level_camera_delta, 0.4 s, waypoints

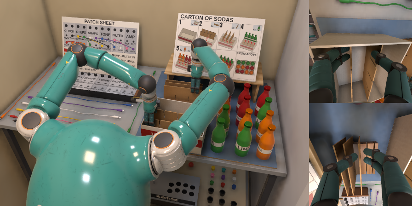R 188 836 1136, 0 100 -1, -22 -1 -97, 13, tips 0 -15 145, 12 15 146, -12 14 146. L -22 852 952, 8 96 28, 27 -29 92, 49, tips 0 34 145, 12 -32 147, -12 -33 146. Base. Camera 955, -1 63 78, 100 2 0

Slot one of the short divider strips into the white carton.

R500500500500500500491t500504500i500495500m500496500 L500500500500500500501t500500500i500500500m500500500 B500500500
